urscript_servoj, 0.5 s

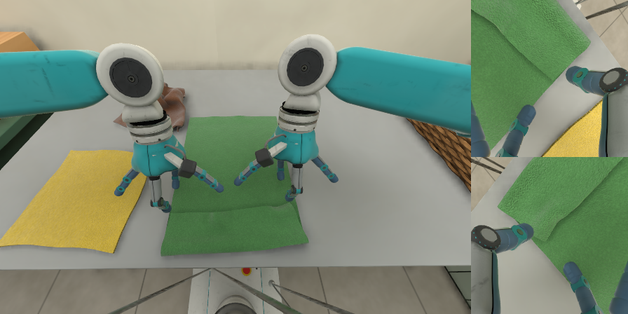R joints 38 21 -60 90 63 -100 64, 301 -101 83, -38 -2 -93, 93 3 -38, 45, tips 0 -29 123, 96 0 108, 0 30 124, -96 0 108. L joints 40 30 -68 97 69 -92 72, 281 126 82, -37 -1 -93, -93 -4 37, 46, tips 0 30 123, 96 0 108, 0 -30 123, -96 0 108. Torso joints 591. Base. Head 0 54. Camera 149 0 394, 58 0 -81, 0 -100 0
servoj([0.6636, 0.3671, -1.0389, 1.5633, 1.0931, -1.7477, 1.1138]) # right
rq_move(163) # right
set_thumb([0.000, -0.029, 0.123]) # right
set_index([0.096, 0.000, 0.108]) # right
set_middle([0.000, 0.030, 0.124]) # right
set_ring([-0.096, 0.000, 0.108]) # right
servoj([0.7063, 0.5212, -1.1796, 1.7002, 1.2018, -1.6009, 1.2556]) # left
rq_move(162) # left
set_thumb([0.000, 0.030, 0.123]) # left
set_index([0.096, 0.000, 0.108]) # left
set_middle([0.000, -0.030, 0.123]) # left
set_ring([-0.096, 0.000, 0.108]) # left
set_torso([0.591])
set_base([0.000, 0.000, 0.0000])
set_head([-0.0014, 0.9500])

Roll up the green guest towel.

servoj([0.5382, 0.4735, -1.1081, 1.8880, 0.8541, -1.6525, 1.2697]) # right
rq_move(167) # right
set_thumb([0.000, -0.028, 0.123]) # right
set_middle([0.000, 0.029, 0.124]) # right
set_ring([-0.097, 0.000, 0.109]) # right
servoj([0.6177, 0.5799, -1.2545, 1.9710, 0.9104, -1.5282, 1.4538]) # left
rq_move(168) # left
set_thumb([0.000, 0.029, 0.123]) # left
set_middle([0.000, -0.029, 0.123]) # left
set_base([0.000, 0.000, 0.0001])
